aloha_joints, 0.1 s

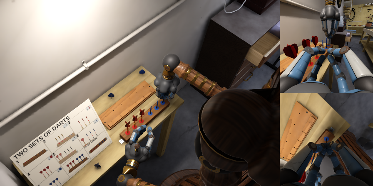R joints -2 -1 -11 102 0 -101 -159, 519 -134 121, 1 0 -100, -99 12 -1, 0, tips 0 -8 178, 10 0 179, 0 10 179, -9 0 179. L joints 8 -15 8 73 96 -82 13, 442 79 109, 43 -90 -2, -63 -31 71, 18, tips 0 19 179, 18 0 178, 0 -19 179, -19 0 179. Torso joints 712. Base. Camera 46 575 1431, 37 -40 -84, -70 -71 3
[0.133, -0.260, 0.143, 1.277, 1.676, -1.437, 0.230, 0.09, 0.000, 0.019, 0.179, 0.018, 0.000, 0.178, 0.000, -0.019, 0.179, -0.019, 0.000, 0.179, -0.038, -0.015, -0.196, 1.789, 0.000, -1.765, -2.783, 0.00, 0.000, -0.008, 0.178, 0.010, 0.000, 0.179, 0.000, 0.010, 0.179, -0.009, 0.000, 0.179, 0.712, 0.000, 0.000, 0.000]

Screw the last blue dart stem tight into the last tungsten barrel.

[0.133, -0.259, 0.143, 1.277, 1.676, -1.437, 0.230, 0.09, 0.000, 0.019, 0.179, 0.019, 0.000, 0.178, 0.000, -0.019, 0.178, -0.019, 0.000, 0.179, -0.039, -0.015, -0.196, 1.777, 0.000, -1.754, -2.721, 0.00, 0.001, 0.002, 0.172, -0.005, 0.001, 0.170, 0.000, -0.005, 0.170, 0.006, 0.003, 0.170, 0.712, 0.000, 0.000, 0.000]
